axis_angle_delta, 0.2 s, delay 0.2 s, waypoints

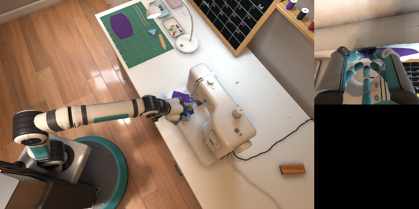R 417 -563 106, 38 -56 -74, 82 -16 55, 23, tips 0 -26 143, 22 -7 141, 10 14 140, -10 13 140, -15 -5 140. Camera 33 -557 1023, 38 13 -92, 29 -96 -2

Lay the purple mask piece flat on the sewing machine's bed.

position: 0.0 -0.2 0.2; rotation: -0.97 -0.24 0.10 0.1; gripper: 5.2; thumb: 0.0 -1.0 0.4; index: 1.2 -0.4 0.6; middle: 1.1 1.5 0.7; ring: -1.2 1.6 0.7; little: -1.8 -0.6 0.7
